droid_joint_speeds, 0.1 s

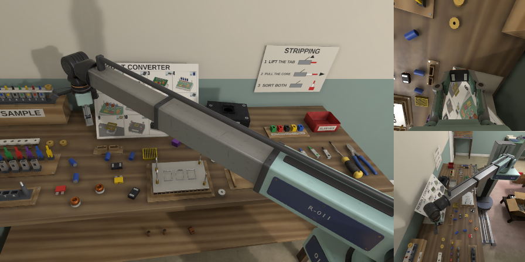R joints 44 91 291 256 0 -91 119, 774 -700 97, 0 0 -100, 29 -96 0, 39. Torso joints 660. Base. Camera 543 154 753, -18 -74 -64, -98 16 9

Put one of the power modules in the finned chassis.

[0.01, 0.04, -0.118, -0.116, 0.00, -0.04, 0.16, 0.70, 0.000, 0.000, 0.000, 0.00]
